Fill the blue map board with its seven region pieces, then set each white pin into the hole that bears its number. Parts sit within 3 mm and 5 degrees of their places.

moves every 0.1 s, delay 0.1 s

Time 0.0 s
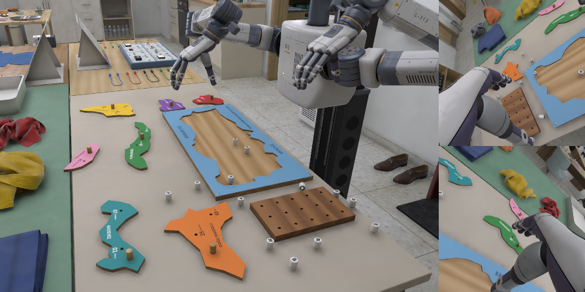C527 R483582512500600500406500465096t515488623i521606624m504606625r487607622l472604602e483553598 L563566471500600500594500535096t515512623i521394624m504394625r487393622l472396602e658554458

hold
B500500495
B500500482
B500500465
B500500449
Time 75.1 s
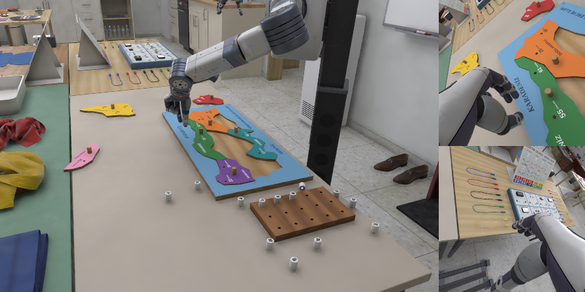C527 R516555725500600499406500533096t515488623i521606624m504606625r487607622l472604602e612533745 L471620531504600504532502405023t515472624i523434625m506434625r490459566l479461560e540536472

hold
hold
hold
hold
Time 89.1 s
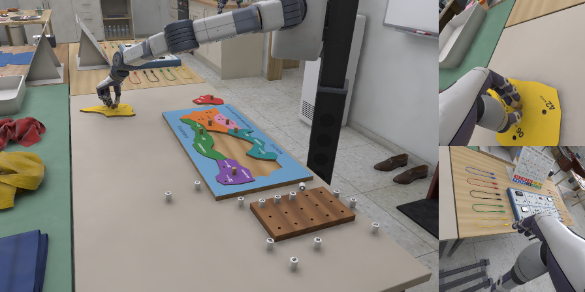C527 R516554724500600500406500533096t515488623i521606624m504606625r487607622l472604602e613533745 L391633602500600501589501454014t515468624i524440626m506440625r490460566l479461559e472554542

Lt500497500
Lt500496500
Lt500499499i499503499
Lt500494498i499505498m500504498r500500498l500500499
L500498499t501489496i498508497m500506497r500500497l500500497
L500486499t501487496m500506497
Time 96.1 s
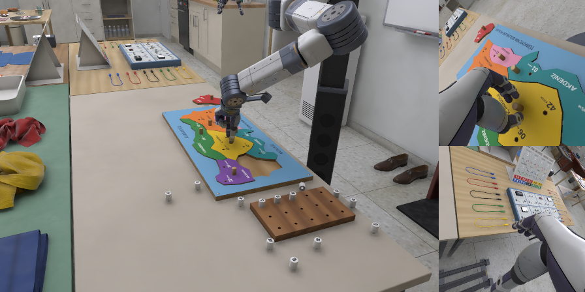C527 R516554724500600500406500533096t515488623i521606624m504606625r487605622l472604602e613533745 L512629520498600502507502400023t515473625i524434625m507434625r490459565l478461558e574535474

Ri502500500m502500500r502445450l507437472 Ll501500501
Rr502471450l505457453
Rr501494474l502484460
Rl500500483
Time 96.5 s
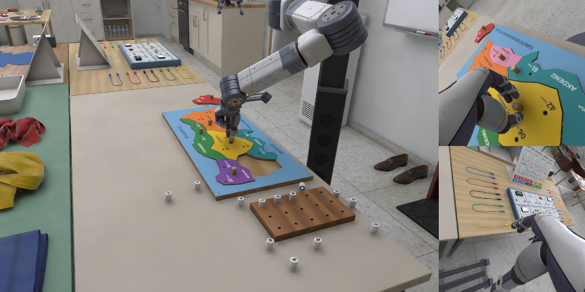C527 R516554724500600500406500533096t515488623i524605624m506606625r490540577l479539580e613533745 L512629520498600502507502400023t515473625i524434625m507434625r490460566l479461560e574535474

Rr501500498l501500497
R496504495500502500500t500511501i500485501m500488500r500501496l501501497 L499492500
R489512487500505500500t500512501 L498478500
R482522476500509500500t500513501i500487500m500488500 L485470501
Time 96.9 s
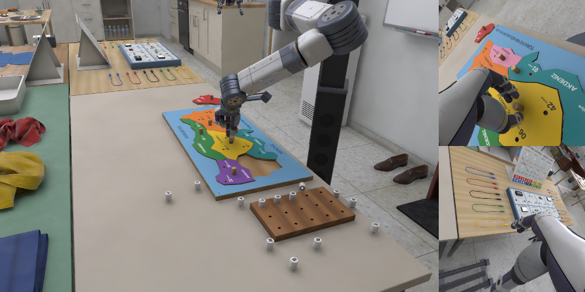C527 R516555723500600500406500534096t515490624i524602625m506604625r490540568l479539563e612533745 L512628520498600502507502400023t515473625i524434625m507434625r490460566l479461560e575535474

R475530467500512500500t500512500i500490500m500488500l500500499 L465469502500498499500
R471535460500514500500t500513500i500488500m500488500 L448472502499497499500
R471537457500515500500t500512500i500488500m500488500 L441475502499496499500e456507492
R475537456500516500500t500511500i500489500m500488500 L439476503500496499500e453508494
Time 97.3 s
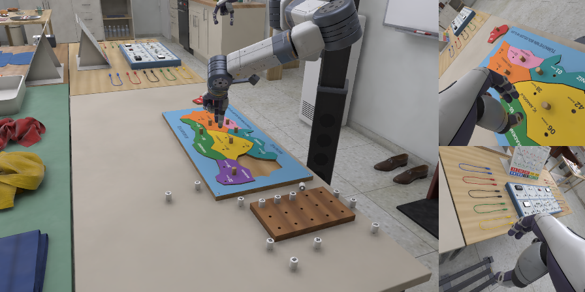C527 R506567711500600500413500549064t515507624i524584626m506587625r490540566l479539560e594534748 L499615521498600501510501400023t515473625i524434625m507434625r490460566l479461560e568533473

R480536455500516500500t500511500i500488500m500488500 L440476503500496500500e451505497
R484536454500515500500t500510500i500488500m500488500 L441476503499497500500e451503501
R486536452500515500500t500509500i500494500m500489500e431512473 L442477502499497500500e451503504
R488536450500516500500t500508500i500496500m500495500e431500465 L447479502499497500500e457502504
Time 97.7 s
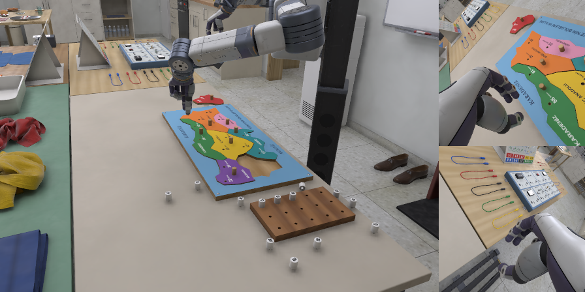C527 R497583691500600500426500568036t515520624i524569626m506573625r490540566l479539560e562540743 L473604522500600501515501401023t515473625i524434625m507434625r490460566l479461560e547536472

R491535449500516500500t500503500m500496500e433490458 L459484502500497500500
R495535449500515500500t500504500e438485453 L475490501500498500500
R498534449500514500500t500504499i500497499m500496499l500500499e443485446 L491496500
R500533449500514500500t500501500i500499500m500499500e448485438 Le500500500
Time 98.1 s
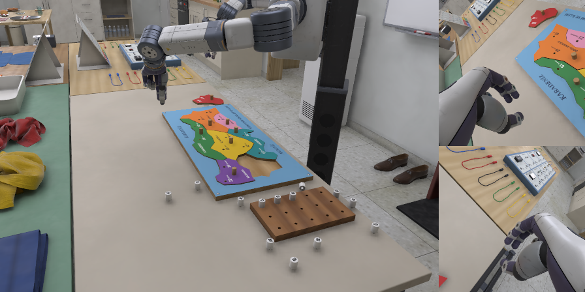C527 R492599670500600500444500583025t515526625i524566626m506566626r490540566l479539560e533538726 L455597524501600500519500402023t515473625i524434625m507434625r490460566l479461560e532536474

R502532448500515500500t500501500e455489434
R504532449500514500500i500501500e464505437
R506532449499513500500l501500500
R507529457499511500500
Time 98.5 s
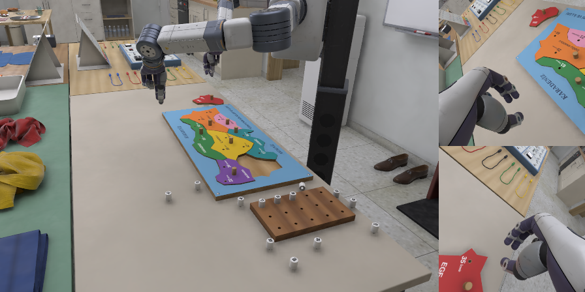C527 R492613648500600501463499593021t515528624i524565625m506565625r490540566l478539559e513535699 L455597523500600500519500402023t515473625i524434625m507434625r490460566l479461560e532537474

R506524470499508500500
R503517484500504500500
hold
hold
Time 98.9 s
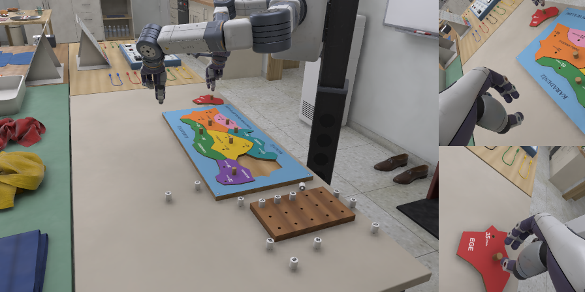C527 R494623634500600500475500597021t515529624i524565625m506565625r490540566l479539559e509546684 L455597523500600500519500402023t515473625i524434625m507434625r490460566l479461560e532537474

R500500500499500500500
hold
hold
hold
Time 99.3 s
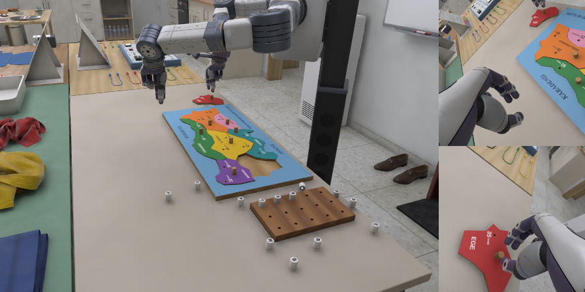C527 R494624634500600500475500597021t515529624i524565625m506565625r490540566l479539559e509546684 L455597524500600500519500402023t515473625i524434625m507434625r490460566l479461560e532537474

R500511501
R501522501t500505500i500496500m500495500e503519499
R501525501e504522499
R500521501t500505500i500496500m500495500e505522500
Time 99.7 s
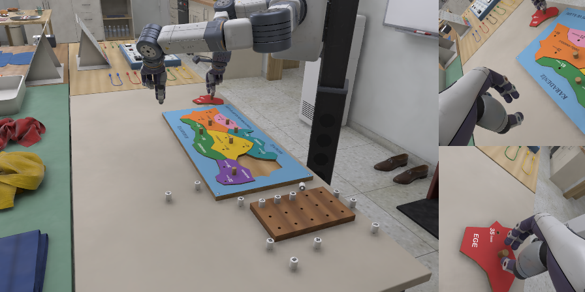C527 R494630634500600500475500597017t515531624i524563625m506563626r490540566l479539559e509550684 L455597523500600500519500402023t515473625i524434625m507434625r490460566l479461560e532537474

R500512500500500501500t500505500i500496500m500495500e503513500
Rt500505500i500496500e501505499
R500500500t500502500i500496500
Rt500504499i499500500m500498499
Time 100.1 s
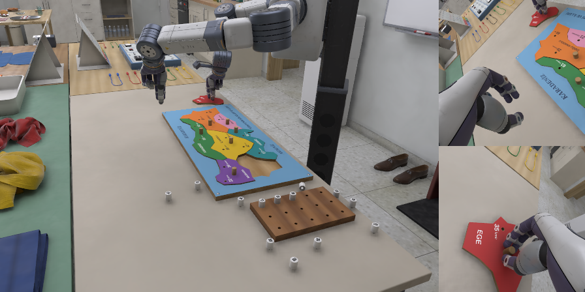C527 R494634634500600500475500597008t515535625i524559625m506558626r490540566l479539559e510555683 L455597523500600500519500402023t515473625i524434625m507434625r490460566l479461560e532536474

Rt501509497i499498499m500496498r500500498l500500498
Rt501513495i499496498m500494496r500500497
R500499500l501500497
R500491500i499495498r500500497
R500482500r500500497l501501498
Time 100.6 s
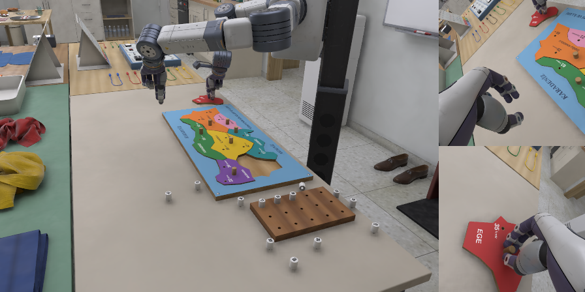C527 R494634634500600500475500597006t515537624i524559625m506557625r490540563l479539557e510555684 L455597524500600500519500402023t515473625i524434625m507434625r490460566l479461560e532536474

R500475500l500500498e495475500
R500471500i499494498m500495498r500500497l500500498e495471500
R499474500e497478500
R500481500t500510497r500501497l500501498e498482500
